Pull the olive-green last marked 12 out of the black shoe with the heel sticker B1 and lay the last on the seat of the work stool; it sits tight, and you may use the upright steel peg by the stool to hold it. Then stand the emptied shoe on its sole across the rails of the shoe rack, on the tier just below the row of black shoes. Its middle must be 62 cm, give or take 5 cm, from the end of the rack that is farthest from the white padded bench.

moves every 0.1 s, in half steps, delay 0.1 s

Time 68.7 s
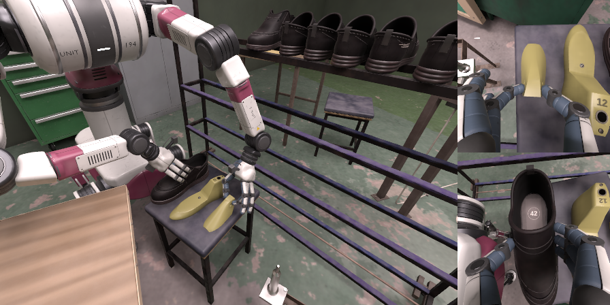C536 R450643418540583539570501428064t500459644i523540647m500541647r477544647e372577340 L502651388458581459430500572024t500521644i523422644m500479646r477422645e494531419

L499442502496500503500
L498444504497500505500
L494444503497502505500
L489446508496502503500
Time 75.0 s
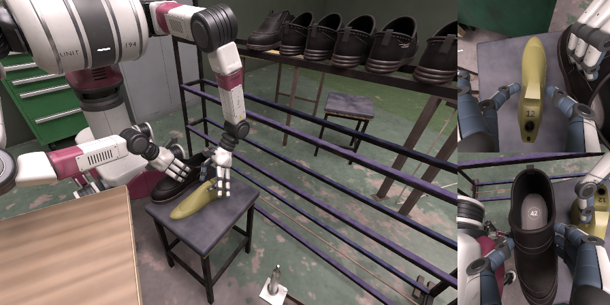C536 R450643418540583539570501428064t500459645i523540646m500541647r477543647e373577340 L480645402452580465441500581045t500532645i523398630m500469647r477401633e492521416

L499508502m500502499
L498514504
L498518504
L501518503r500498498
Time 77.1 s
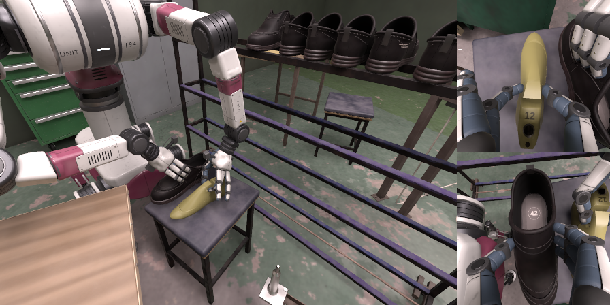C536 R450643418540583539570501428064t500459645i523540646m500541647r477543647e373577340 L480649402452580465441500581027t500522644i523407637m500476646r477406636e492524417

L500490500t500475489m500537482r500507504
L500490500t500472487m500541478r500507504
Lt500472486i500503502m500541477r500506504
L502498501t500470484i500503502m500544474r500506503
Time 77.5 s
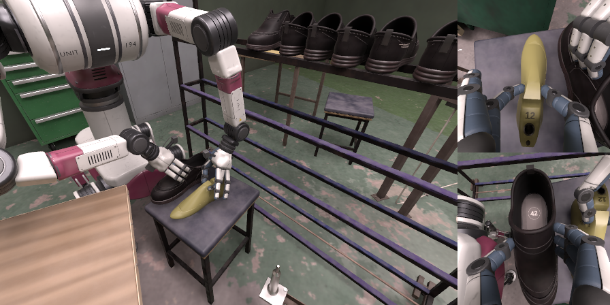C536 R450643418540583539570501428064t500459645i523540646m500541647r477543647e373577340 L480648402452580465441500581023t500520644i523411640m500479646r477414641e492523416

Lt500468483m500546472r500506503
Lt500465480i500501500m500549467r500506503
L500498500
L500494500i500501500r500503502
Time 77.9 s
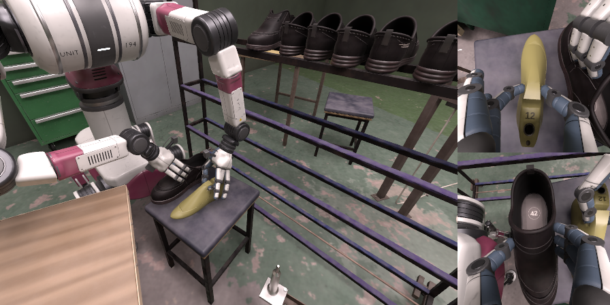C536 R450643418540583539570501428064t500459645i523540646m500541647r477543647e373577340 L480648402452580465441500581023t500519644i523414642m500479646r477421644e492523417

L500492500i500504502
hold
Lt500469482i500505502m500546469
hold
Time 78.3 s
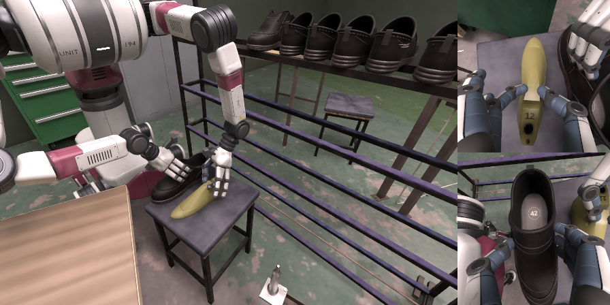C536 R450643418540583539570501428064t500459645i523540646m500541647r477543647e372577340 L480646402452580464441501581014t500514642i523418643m500483645r477422645e492521417

Lt500472484i500503501m500545468
R500500500t500533492i500482497m500482497r500483498 Lt500479489i500502501m500537478
Rt500512499i500494499m500494499r500494500 Lt500494498i500499500m500513495
R501502498t500499500i500501500m500501500r500501500 Lt500502501m500499500
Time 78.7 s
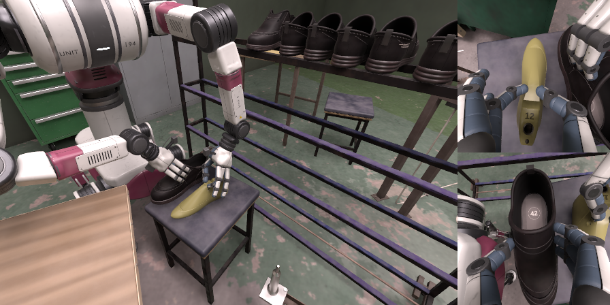C536 R450643418540583539570501428065t500458645i523540646m500542647r477544647e372577340 L480645402452580464441500580012t500513641i523421644m500483645r477422645e492521416

Rt500498500i500502500m500502500r500502500 Lt500504501m500497500
Rt500497500i500503500m500503500r500503500 L501508503t500506501m500496500
Rt500496500i500504500m500504500r500504500 L504494505t500507501m500496500
R499496497t500487500i500512500m500510500r500510500 L506476505t500518503i500489494m500487501r500488494
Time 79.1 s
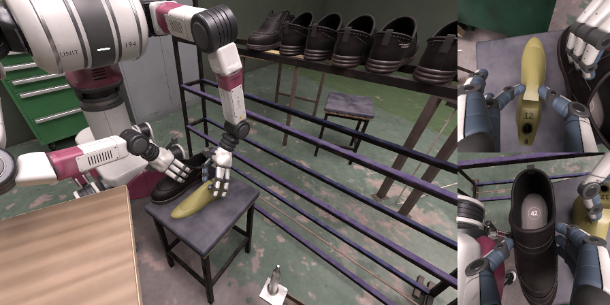C536 R450643418540583540570501428074t500454645i523544647m500546647r477548647e372578340 L481645403452580465441500581023t500519642i523419644m500478645r477422645e492521416

R489474487i500510500m500508500r500508500 L508462506t500527503i500486492m500478501r500486492
R478452477t500492500r500503500 L507460508t500528502i500487492m500476501r500486492
R471438469i500502500e469466464 L507460517t500520501i500491494m500484500r500488491
R469434464e464460461 L503462529499498502500i500495496r500489491
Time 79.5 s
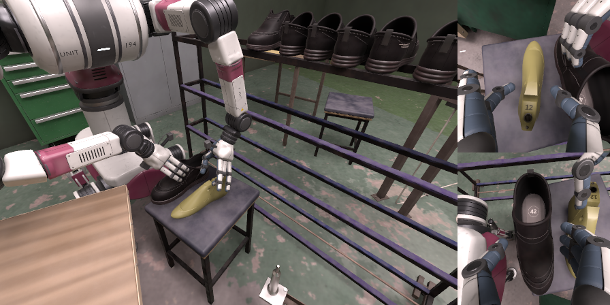C536 R446634414540583539570501428089t500445645i523553647m500552647r477553647e368573334 L482637405452580465441500581071t500544645i523405635m500455647r477406636e493513417

R471430456503498499500e462450455 L498470542498496504500i500496497r500492493
R475430449504498500500e460440452 L494480554498494504500i500496497
R480428435507496499500e454430451 L491488561498494504500i500496497r500497498
R484428426510494498500e447422454 L489490564498494504500i500496496
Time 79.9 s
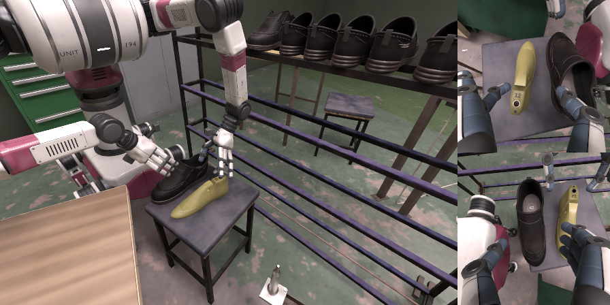C536 R440619402540581542571502429090t500445645i523553647m500553647r477553647e359560324 L481632416452579461438501578078t500548645i523401632m500453646r477398629e497509422

R487430421512496499500e444422461 L488492566497494505500
R488428419512496499500e442426469 L489494564497494505500
R488428419511494497500 L489494564498494504500
R488430419511494497500 L487492563498494504500i500499499
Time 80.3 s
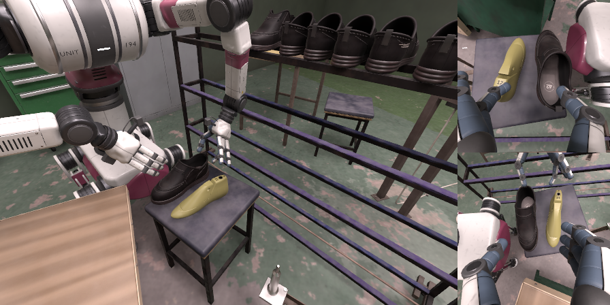C536 R437601383540576551574506433090t500445645i523553647m500553647r477553647e346544317 L479630431452576457433500575078t500549645i523398629m500453646r477397629e504510429

R489430417512494499500 L489494560498494504500
R489430417512494499500 L491496556498494504500
R488430419513496498500 L492496545498496504500
R486430420513496498500 L494496533
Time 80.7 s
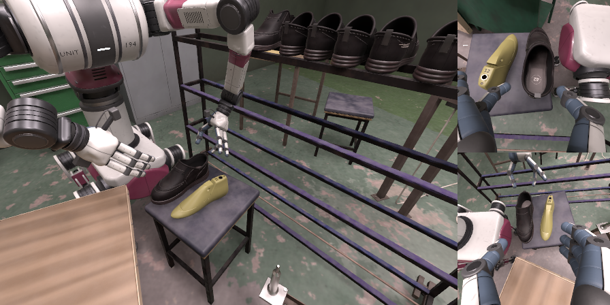C536 R435587367539572557576510435090t500445645i523553647m500553647r477553647e335535316 L477629441452575454431500572078t500549645i523398629m500453646r477397629e510512436

R488428419510494498500 L495498518
R488430419510494498500 L499500506500500500500
R488430419513494498500 L500500500
R489432422513494498500
